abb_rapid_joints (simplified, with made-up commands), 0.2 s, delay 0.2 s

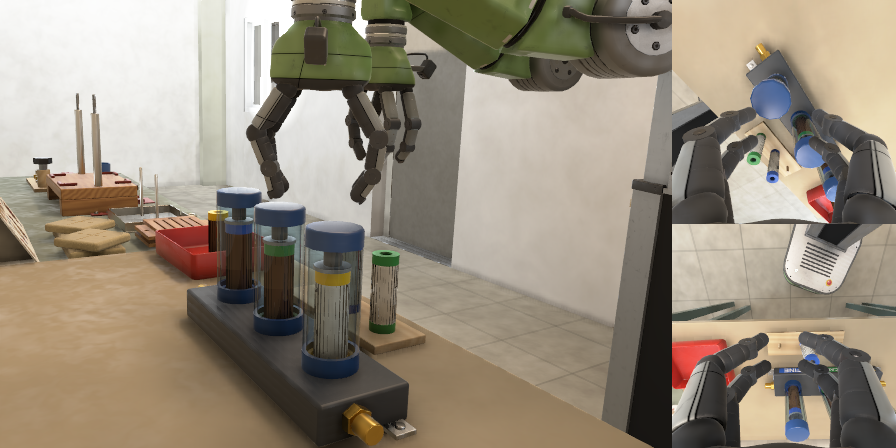R joints -10 -53 93 77 109 160 10, 365 -146 223, 0 0 -100, -34 94 0, 33, tips 18 -24 146, 18 24 146, -18 24 146, -18 -24 147. L joints -7 -10 76 48 63 -152 -125, 511 144 217, 0 0 -100, 96 -27 0, 62, tips 19 38 146, 18 -39 147, -18 -39 147, -18 39 147. Torso joints 809. Base. Camera 617 707 300, -21 -95 -21, -98 21 3
T_ROB_R: MoveAbsJ [-10.1,-53.3,92.9,77.4,109.1,160.4,9.5], v10, fine, tool0;
T_ROB_R: g_MoveTo 32.6;
T_ROB_R: Set_thumb [18.1,-24.2,146.3];
T_ROB_R: Set_index [18.4,24.4,146.5];
T_ROB_R: Set_middle [-18.4,24.4,146.2];
T_ROB_R: Set_ring [-18.4,-23.8,146.5];
T_ROB_L: MoveAbsJ [-7.3,-9.7,76.3,47.8,63.4,-152.1,-125.1], v10, fine, tool0;
T_ROB_L: g_MoveTo 61.7;
T_ROB_L: Set_thumb [18.5,38.5,146.2];
T_ROB_L: Set_index [18.4,-39.2,146.8];
T_ROB_L: Set_middle [-18.4,-39.3,146.6];
T_ROB_L: Set_ring [-18.4,39.2,146.9];
Set_torso [809.5];
Set_base [0.0,0.0,0.0];

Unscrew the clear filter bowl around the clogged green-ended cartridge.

T_ROB_R: MoveAbsJ [-10.2,-53.5,93.0,77.6,109.0,160.4,9.5], v10, fine, tool0;
T_ROB_R: g_MoveTo 32.7;
T_ROB_R: Set_thumb [18.1,-24.1,146.3];
T_ROB_R: Set_index [18.4,24.3,146.4];
T_ROB_R: Set_middle [-18.4,24.6,146.1];
T_ROB_R: Set_ring [-18.4,-23.7,146.5];
T_ROB_L: MoveAbsJ [-15.2,2.2,66.9,44.0,61.2,-148.9,-132.2], v300, fine, tool0;
T_ROB_L: Set_thumb [19.1,38.2,146.3];
T_ROB_L: Set_index [18.4,-39.1,146.9];
T_ROB_L: Set_middle [-18.4,-39.8,147.1];
T_ROB_L: Set_ring [-18.4,39.0,147.0];
